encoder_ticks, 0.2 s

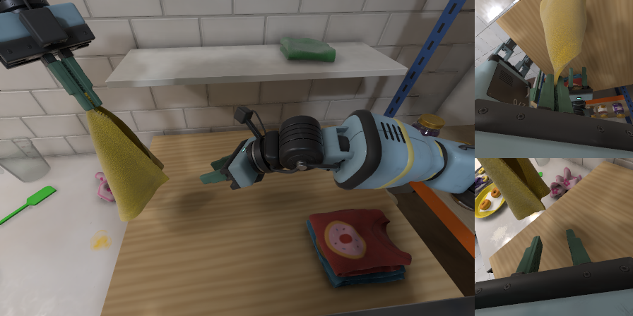R joints 94 38 -81 118 -113 43 27, 464 17 1046, 31 74 -59, 87 -47 -14, 40. L joints 146 37 -115 80 143 -95 88, 473 196 1225, -26 -33 -91, 75 -66 2, 3. Torso joints 471. Base. Head -6 45. Camera 152 -8 1393, 71 -7 -70, -10 -99 0
3114,2479,1125,3393,757,2537,2351,40,3705,2468,744,2960,3680,969,3055,3,471,0,0,2048,1982,2556

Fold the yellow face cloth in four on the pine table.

3107,2479,1121,3390,754,2521,2325,40,3695,2491,753,2967,3686,991,3126,0,471,0,0,2048,1982,2556
